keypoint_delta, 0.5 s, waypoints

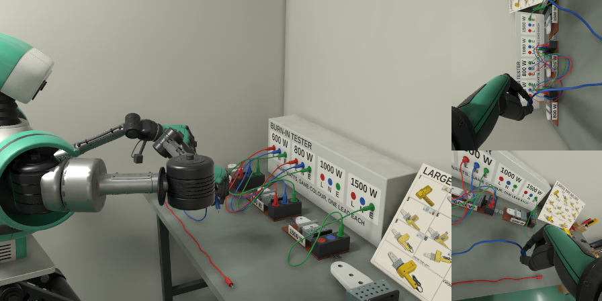R -34 599 1258, 10 99 7, 99 -10 3, 2, tips 14 34 125, 16 58 126, 7 44 67, -10 42 60, -22 41 54. L -129 567 1567, 36 65 67, -93 19 31, 1, tips 13 -34 125, 16 -57 126, 6 -44 67, -10 -41 60, -21 -41 54. Base. Camera 1559, -1 34 94, 100 2 0

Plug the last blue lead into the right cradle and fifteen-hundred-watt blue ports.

R494494513504498511495499510t501507498i501493498m500500499l501500499 L513494485505500498497502500t502494498i501505499m500500500r500500500l500500501 B500500500
